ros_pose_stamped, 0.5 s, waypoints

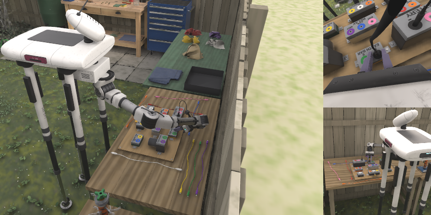R 695 125 860, -75 20 -63, 26 97 0, 26. Base. Camera 922 -1238 1984, -20 80 -57, 96 27 4
pose: {position: {x: 0.6952, y: 0.1251, z: 0.8595}, orientation: {x: -0.118, y: -0.896, z: -0.057, w: 0.425}}
gripper: {position: 0.0256}
base: {forward: 0.0000, left: 0.0000, turn_left: 0.000}

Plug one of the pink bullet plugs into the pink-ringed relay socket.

pose: {position: {x: 0.7141, y: 0.1201, z: 0.8735}, orientation: {x: -0.118, y: -0.895, z: -0.056, w: 0.426}}
gripper: {position: 0.0247}
base: {forward: -0.0006, left: -0.0002, turn_left: 0.000}
